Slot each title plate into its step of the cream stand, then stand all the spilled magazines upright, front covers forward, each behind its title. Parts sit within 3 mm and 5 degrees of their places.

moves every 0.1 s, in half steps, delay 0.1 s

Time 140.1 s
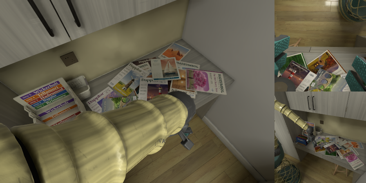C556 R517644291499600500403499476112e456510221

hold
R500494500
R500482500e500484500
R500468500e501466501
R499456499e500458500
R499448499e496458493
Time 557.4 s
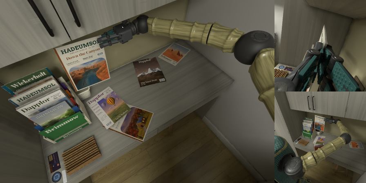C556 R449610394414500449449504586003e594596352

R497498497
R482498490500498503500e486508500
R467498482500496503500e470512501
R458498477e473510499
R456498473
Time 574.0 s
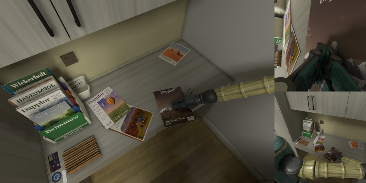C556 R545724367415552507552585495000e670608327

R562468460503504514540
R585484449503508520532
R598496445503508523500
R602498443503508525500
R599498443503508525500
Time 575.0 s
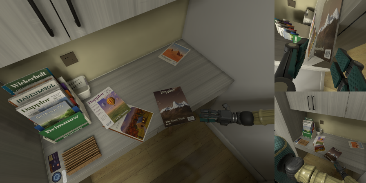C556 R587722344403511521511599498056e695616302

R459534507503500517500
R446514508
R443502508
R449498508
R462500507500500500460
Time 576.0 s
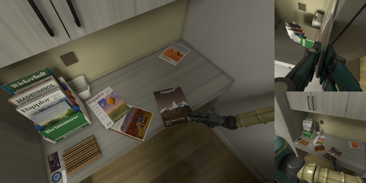C556 R572729347402500521500600500003e683624313

hold
hold
hold
R499478499503500503500
R497454500507502507500
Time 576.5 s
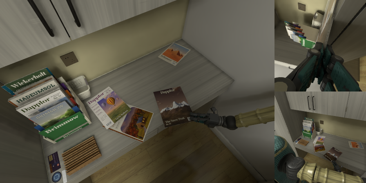C556 R572728347402499521499600500003e683624313

R496436499508504511500
R492434494511506514500
R483452486510518510500
R473474476507532507500
R467488470504540504500
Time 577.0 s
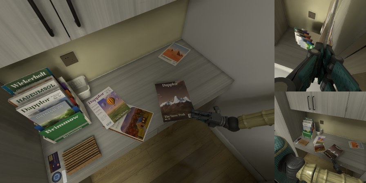C556 R569714345406491532493599508003e689620308

R465496467503542503500
R462498467501542501500
R462500470501542501500
R460502477501544501500
R456504482500544500500
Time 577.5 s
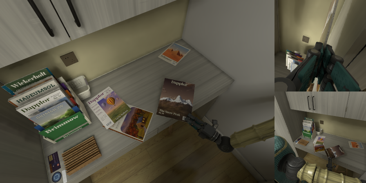C556 R560714338428490568496599511003e684629311

R455504486500542500500e432576531
R455504491501542501500
R456504493500542500500
R456508496499540501500
R463514497499534501500
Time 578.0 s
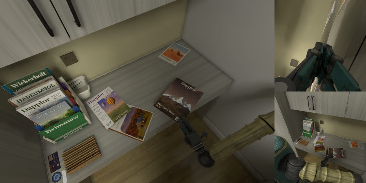C556 R549715335462492592501600509003e665650320

R472524497497526500500
R483534497493514501500
R490540499493506501500
R496538499494502500500
R499530499496500501500
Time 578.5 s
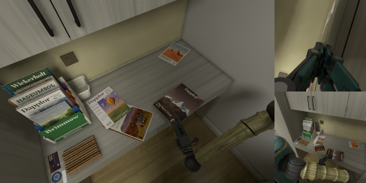C556 R544724335479499598501600502003e651663322

R499516499499500501500
hold
hold
R500500500
hold
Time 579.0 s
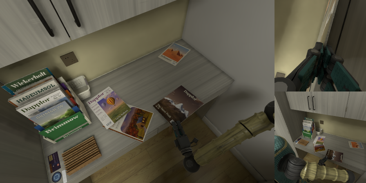C556 R544727335479500598500600500003e650665321

hold
R499498499500500500540
R499498499500500500540
R500500500500500500540
R500500500500500500537
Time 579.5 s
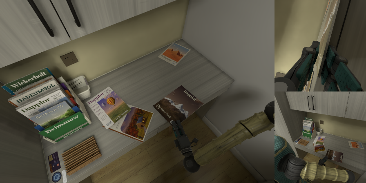C556 R544727335479500598500600500027e650665321

hold
hold
R508500506500496500500
R525500517500492500500
R544498530500486500500
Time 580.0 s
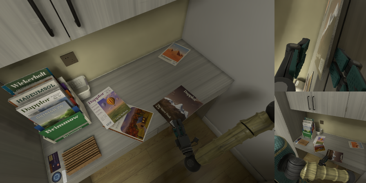C556 R545727336477500597500600500052e651664321

R558500541501480499500
R566500547501476499500
R569500547500476500500
R569498547500476500500
R568498548500476500500
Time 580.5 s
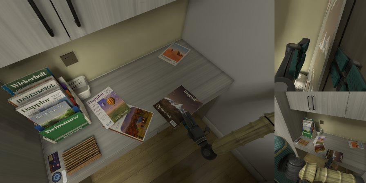C556 R562727347459500591500600500052e669647318

R569500547499476499500
R569500547499476499500
R568500545499478499500
R564500544500478500500
R552500538500482500500e533472473
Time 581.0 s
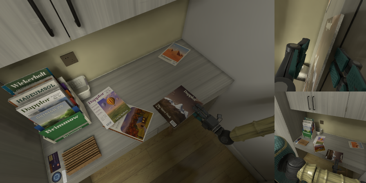C556 R581727361440500580500600500052e685631310

R538498527500488500500
R523498514500492500500
hold
hold
hold
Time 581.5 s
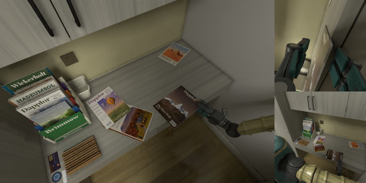C556 R588727366433500574500600500052e690626306

R500498500500502500460
R500498500500500500460
R499500499500500500460
R499500499500500500461
hold
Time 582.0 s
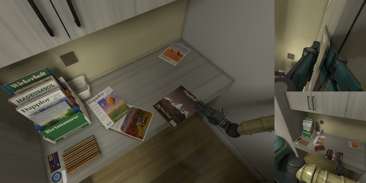C556 R588727366433500574500600500005e690626306

hold
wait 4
R497496500
hold
hold
hold
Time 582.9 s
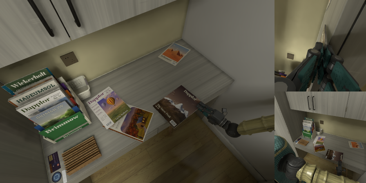C556 R588727366433500574500600500003e690626306

R497482506506498494500
R494462514513494487500
R493440521518490482500
R490426527524486476500
R487414530527484473500
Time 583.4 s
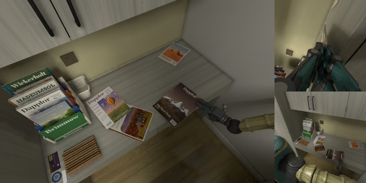C556 R587720369430501571510599508003e693622303

R484410530530484470500
R477410523533484470500
R469414514533484473500
R465416507534484475500
R463418503535482476500
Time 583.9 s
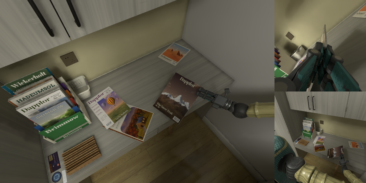C556 R581696375420505560534586538003e702611294

R462424493537482477500
R460430486537482480500
R456430482537482480500
R455426483537484480500
R451416490537484483500
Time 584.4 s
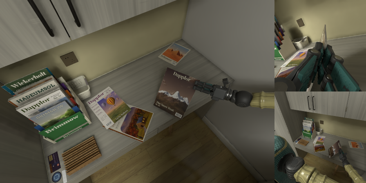C556 R571676373412508547543558570003e705608288

R448408501534484486500
R445406507530484490500
R441408511524486496500
R431416513516486501500
R419424516507484507500
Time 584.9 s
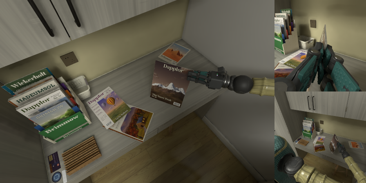C556 R556652374407508536537528589003e704606291

R407436517494480517500e446504574
R398446520484480524500e435508582
R395452520482480527500
R394456518480480525500
R391460516483480523500
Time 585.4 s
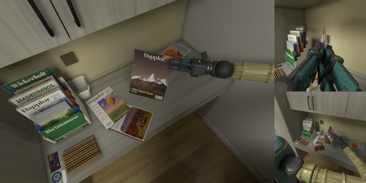C556 R531636379402495519515538591003e688606311

R391460516490478518500
R390462514497476514500
R388464513504476513500e394496572
R388468510511474508500e388496566
R390470508518472504500
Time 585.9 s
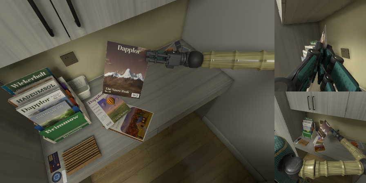C556 R501626383402480496488545589003e661604333

R391472507525472500500
R391476504530474499500
R395476503533474496500
R404480503533476496500
R418480503531480497500
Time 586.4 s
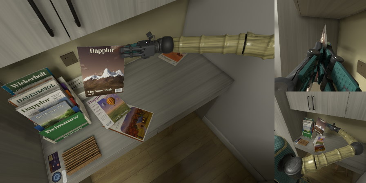C556 R471619385407487465463523590003e626595348

R431484501525482497500
R449488500518486499500
R466492500511492500500
R483496500
R497496500500500503500
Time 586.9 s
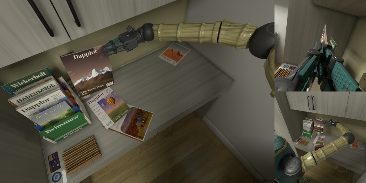C556 R454616386414500449449505586003e602588351

R501498499
hold
hold
hold
R489498492500496503500
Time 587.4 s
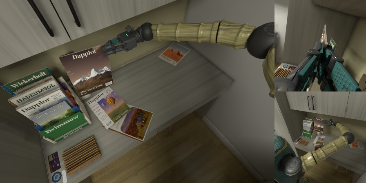C556 R454616386414499449449504586003e601588351

R476498484500494503500
R463498477499496501500e472510503
R460498475e476506501
R462498476e476506501
R462496476e476506501
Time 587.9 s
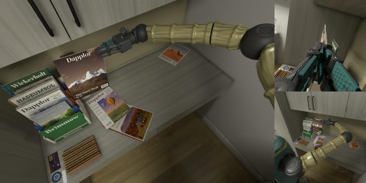C556 R447616382416499446446504584003e595589351

R460498475
R458500472
R451500470499500504500
R443500466
R441502463497500503500
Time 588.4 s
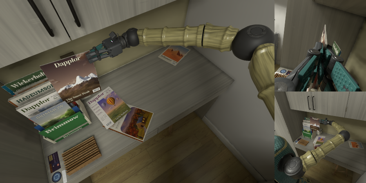C556 R435616375416498446446503584003e588590351

R439502462497500503500
R436500459
R432498458497500503500e452514494
R431498456e451514493
R429498458499502504500e448518493
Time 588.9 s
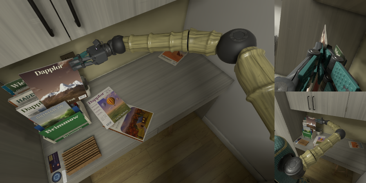C556 R418616364416496446446504584003e575592350

R436498462e455514491
R446500466e458508491
R459498473e465506493
R469496480499500501500e475510494
R484496490
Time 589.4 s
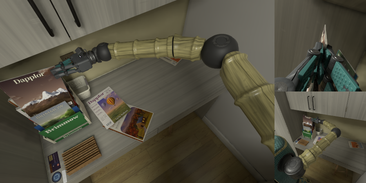C556 R402616354416495447446503584003e562594348

R497498497
hold
hold
hold
hold
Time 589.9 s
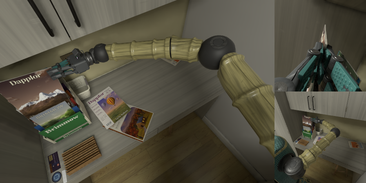C556 R400616353416495447446504584003e560595348

hold
hold
hold
R496516504
R492534508499502501500
R494546506
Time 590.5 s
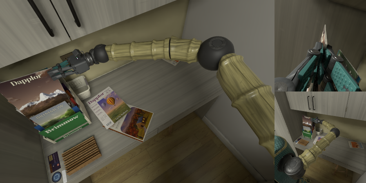C556 R399619354416495447446503584003e560596348

R500550500
R501552499
R500550497
R501540499
R507528501
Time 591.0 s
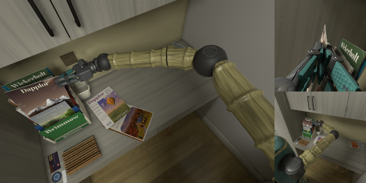C556 R399632354415495447447504585003e558604347

R511518503
R510516504
R506524503
R500536500
R494542494501500499500
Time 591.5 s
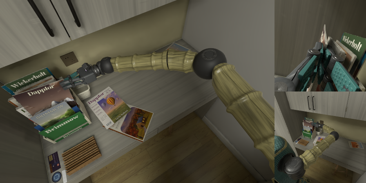C556 R401639355415495447447504585003e559608347

R490544490503500497500
R490538490503500497500
R492532492503500497500
R494516494
hold
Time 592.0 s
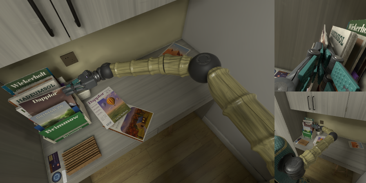C556 R399650353415499447447504585003e555612346

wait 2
R500500500
R500504500
R500508500
R500510500
R500510500e501516499
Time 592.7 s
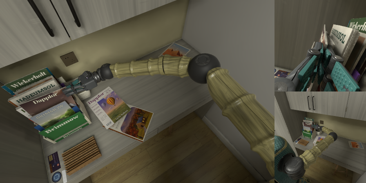C556 R399651353415499447447504585003e555613346

R500510497e501512499
R501510499e504512499
R500498500
hold
hold
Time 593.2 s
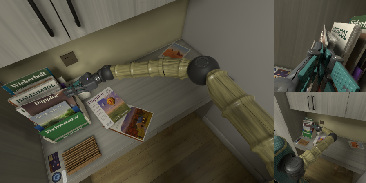C556 R399653353415499447447504585003e555615346

hold
hold
hold
R500500500500500500515
hold
hold
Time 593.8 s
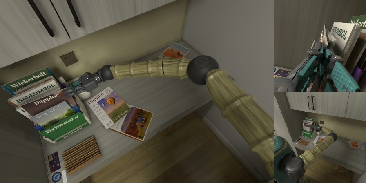C556 R398653353415499447447504585005e555615346

hold
hold
R511500506501500496500
R527500516506500492537
R544498527508500486500
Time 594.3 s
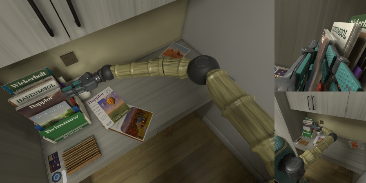C556 R399653354415500447447504585018e555614346

R555500533510500482500
R557500537511500483500
R554500534511500483500
R544500527510498484500
R531500520506498489500
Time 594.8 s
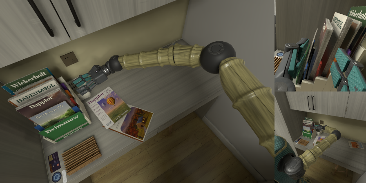C556 R413654362416517448448504585055e565600349

R516502510503500494500
hold
hold
hold
R520494506497506494460
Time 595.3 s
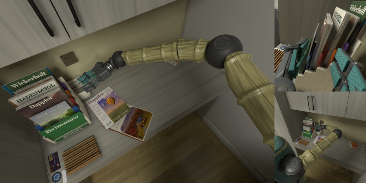C556 R418654365417523448448504585055e567596349

R545488514496516490460
R572478524493526487460
R589472530490532482473
R603470535487536479500e610418494
R610468537486538477500e610414486
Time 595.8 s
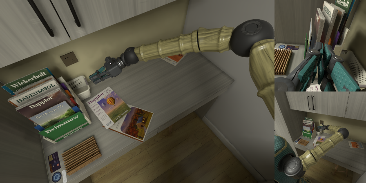C556 R435649371411531465469516594000e584584351

R613468537487540476500e600406476
R612466538487540476500e583394465
R612468538486540475500e569388456
R612470541486540475500e554384449
R613476545486540477500e537388446
